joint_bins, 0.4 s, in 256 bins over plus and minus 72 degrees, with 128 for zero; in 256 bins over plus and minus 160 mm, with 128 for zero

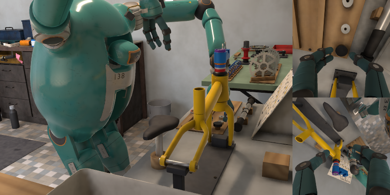R joints 121 64 -71 132 110 -76 -48, 321 -52 392, 16 22 -96, -81 58 0, 58, tips 0 -38 145, 12 37 147, -12 37 147. L joints 93 64 -110 107 -96 51 75, 421 242 52, -1 -1 -100, 98 19 -1, 40, tips 0 29 145, 12 -28 147, -12 -28 147. Torso joints 463. Base. Camera 743 -920 522, -47 83 -30, 88 47 -6

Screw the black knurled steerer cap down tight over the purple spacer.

128 128 128 128 128 128 128 116 128 128 128 128 128 128 128 128 128 124 125 128 124 126 126 128 82 128 128 128 128 128 128 128 128 128 128 128 128 128
